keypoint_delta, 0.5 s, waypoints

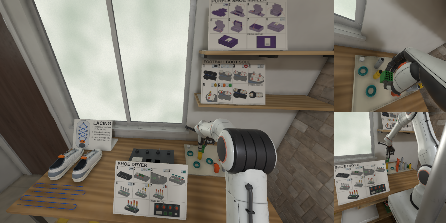R 269 666 708, -3 100 5, 62 -2 78, 38, tips 22 34 176, 34 89 178, 9 97 178, -14 60 80, -31 60 72. Base. Camera 854, 0 46 89, 100 0 0

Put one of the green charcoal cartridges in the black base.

R300520479506499514479499497t501514497i499491498m500495499r500500500l501500500 B500500500
